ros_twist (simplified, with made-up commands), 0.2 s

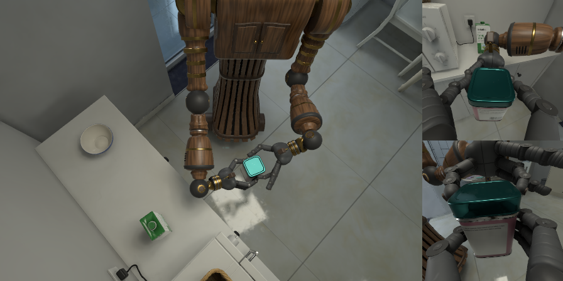R 578 -1 120, -36 91 -21, 93 37 0, 67, tips 0 -47 145, 23 37 146, 0 38 146, -23 38 146. L 566 13 183, 35 -87 -35, -93 -37 0, 79, tips 0 47 145, 23 -103 129, 0 -50 146, -23 -103 129. Camera 828 -159 1249, -32 -1 -95, -2 100 0

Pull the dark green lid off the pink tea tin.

right_twist: {linear: {x: -0.009, y: -0.004, z: 0.000}, angular: {x: 0.00, y: 0.00, z: 0.00}}
right_gripper: {position: 0.052}
right_thumb: {thumb_x: 0.000, thumb_y: 0.000, thumb_z: 0.000}
right_index: {index_x: 0.000, index_y: 0.000, index_z: 0.000}
right_middle: {middle_x: 0.000, middle_y: 0.000, middle_z: 0.000}
right_ring: {ring_x: 0.000, ring_y: 0.000, ring_z: 0.000}
left_twist: {linear: {x: -0.012, y: -0.005, z: 0.002}, angular: {x: 0.00, y: 0.00, z: 0.00}}
left_gripper: {position: 0.060}
left_thumb: {thumb_x: 0.000, thumb_y: -0.150, thumb_z: -0.037}
left_index: {index_x: 0.000, index_y: 0.025, index_z: 0.020}
left_middle: {middle_x: 0.000, middle_y: 0.221, middle_z: -0.090}
left_ring: {ring_x: 0.000, ring_y: 0.025, ring_z: 0.020}
